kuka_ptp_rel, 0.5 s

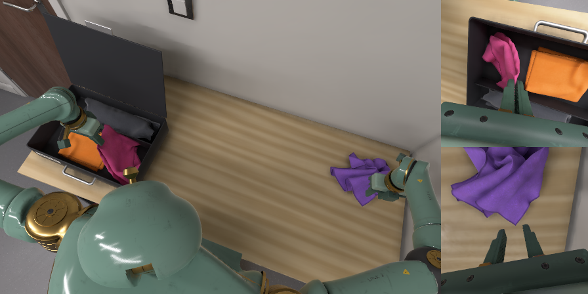R joints 101 59 -121 67 -99 78 -26, 514 -503 888, 0 0 -100, 16 -99 0, 31. L joints 85 95 -88 123 122 -89 51, 332 409 957, 1 -20 -98, 1 98 -20, 3. Torso joints 330. Base. Camera 76 -100 1838, 39 13 -91, 36 -93 2

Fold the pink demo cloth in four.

L: PTP_REL {A1 4.70, A2 -4.40, A3 10.95, A4 7.01, A5 11.96, A6 -17.78, A7 21.64}
L: GRIP(0.0)
